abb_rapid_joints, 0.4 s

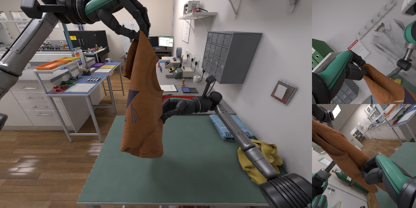R joints 46 21 -25 75 118 -89 16, 448 -26 1187, -78 61 -11, 62 79 -1, 0, tips 15 49 119, 21 58 125, 4 55 123, -12 55 122, -28 57 109. L joints 85 33 -42 77 139 -78 -52, 450 37 1430, -6 -71 -70, 23 67 -70, 0, tips 17 -46 121, 20 -60 126, 5 -57 125, -12 -53 121, -28 -55 109. Torso joints 367. Base. Head 0 30. Camera 102 0 1448, 85 0 -52, 0 -100 0
T_ROB_R: MoveAbsJ [45.5,20.6,-25.4,75.0,117.9,-88.5,16.1], vmax, fine, tool0;
T_ROB_R: g_MoveTo 0.0;
T_ROB_R: Set_thumb [15.1,48.9,119.5];
T_ROB_R: Set_index [21.0,57.5,124.6];
T_ROB_R: Set_middle [3.9,54.7,123.0];
T_ROB_R: Set_ring [-12.3,54.7,121.9];
T_ROB_R: Set_little [-27.9,56.6,109.4];
T_ROB_L: MoveAbsJ [85.4,32.8,-42.1,76.6,138.8,-78.0,-51.9], vmax, fine, tool0;
T_ROB_L: g_MoveTo 0.0;
T_ROB_L: Set_thumb [17.2,-46.0,121.4];
T_ROB_L: Set_index [20.4,-59.9,125.8];
T_ROB_L: Set_middle [4.5,-57.4,124.7];
T_ROB_L: Set_ring [-12.1,-53.1,121.4];
T_ROB_L: Set_little [-28.0,-55.0,109.3];
Set_torso [366.9];
Set_base [0.0,0.0,0.0];
Set_head [0.0,30.1];

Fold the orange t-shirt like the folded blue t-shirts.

T_ROB_R: Set_thumb [18.1,59.9,114.5];
T_ROB_R: Set_index [20.0,44.5,119.6];
T_ROB_R: Set_middle [3.9,51.7,122.0];
T_ROB_R: Set_ring [-12.3,52.7,121.9];
T_ROB_R: Set_little [-27.9,54.6,109.4];
T_ROB_L: Set_thumb [18.3,-61.0,113.9];
T_ROB_L: Set_index [20.5,-44.8,119.8];
T_ROB_L: Set_middle [4.7,-52.3,122.4];
Set_base [0.1,-0.1,0.0];
